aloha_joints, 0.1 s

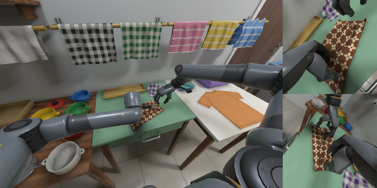R joints 85 91 -96 102 143 -52 -70, 529 -292 863, 1 7 -100, 24 97 7, 30, tips 17 23 123, 26 70 124, 6 70 124, -13 40 67. L joints 71 27 -79 106 47 -80 80, 497 -113 816, -16 5 -99, -95 27 17, 49, tips 17 -14 124, 27 -80 125, 6 -80 125, -13 -40 66. Torso joints 554. Base. Head -17 40. Camera 131 -26 1319, 73 -23 -64, -30 -95 0
[1.247, 0.478, -1.373, 1.858, 0.814, -1.399, 1.401, 0.51, 0.017, -0.014, 0.124, 0.027, -0.080, 0.125, 0.006, -0.080, 0.125, -0.013, -0.040, 0.066, 1.492, 1.582, -1.669, 1.786, 2.491, -0.901, -1.227, 0.31, 0.017, 0.023, 0.123, 0.026, 0.070, 0.124, 0.006, 0.070, 0.124, -0.013, 0.040, 0.067, 0.554, 0.000, 0.000, 0.000, -0.302, 0.699]

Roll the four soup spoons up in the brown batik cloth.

[1.239, 0.479, -1.379, 1.864, 0.804, -1.397, 1.407, 0.51, 0.017, -0.015, 0.124, 0.026, -0.079, 0.125, 0.006, -0.079, 0.125, -0.013, -0.040, 0.067, 1.492, 1.581, -1.669, 1.785, 2.491, -0.902, -1.228, 0.31, 0.017, 0.024, 0.124, 0.026, 0.070, 0.124, 0.006, 0.070, 0.124, -0.013, 0.040, 0.067, 0.554, 0.000, 0.000, 0.000, -0.302, 0.699]
